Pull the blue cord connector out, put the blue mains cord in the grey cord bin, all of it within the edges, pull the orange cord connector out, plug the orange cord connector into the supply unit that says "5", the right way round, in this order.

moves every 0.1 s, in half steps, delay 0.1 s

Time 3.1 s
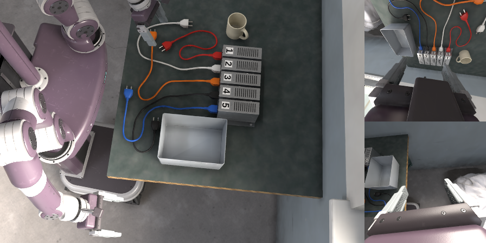C572 R455831282568573494499493400094e409725312 L481823436535590475535512593094e425714432

hold
B496497500
R500498500 B486490500
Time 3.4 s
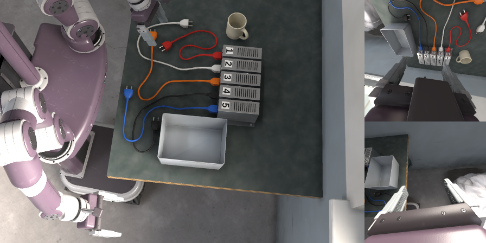C572 R455831282568573494499493400094e409725312 L481823436535590475535512593094e425714432

B473481500
B463475500
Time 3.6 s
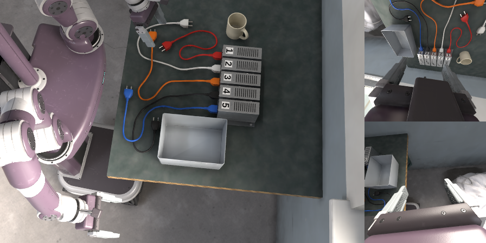C572 R452831281567574494499493400094e407725310 L478824435535590475535513593094e422714431

B459471500
B461472500
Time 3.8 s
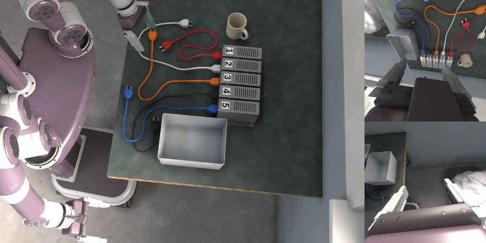C572 R441831276568573494499493400094e397725306 L467823430535590475535512593094e413714427

R504500500 B467477500
L514504505 B478485500
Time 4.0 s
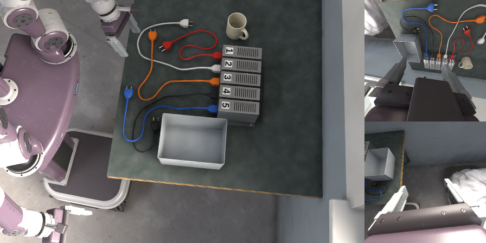C572 R430831270568573494499493400094e388725302 L455822424536590475535512593094e404714422

hold
hold
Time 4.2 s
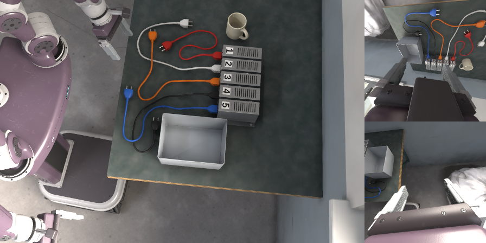C572 R425831269568573494499493400094e382725299 L451822422536590475535512593094e398714420

hold
hold
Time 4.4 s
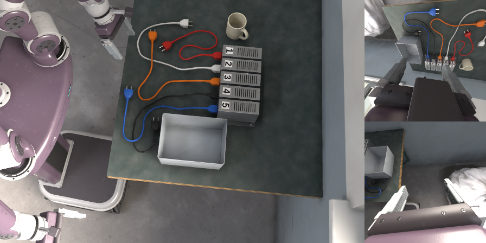C572 R428831270568573494499493400094e382725299 L454823424535590475535512593094e399714420

hold
hold
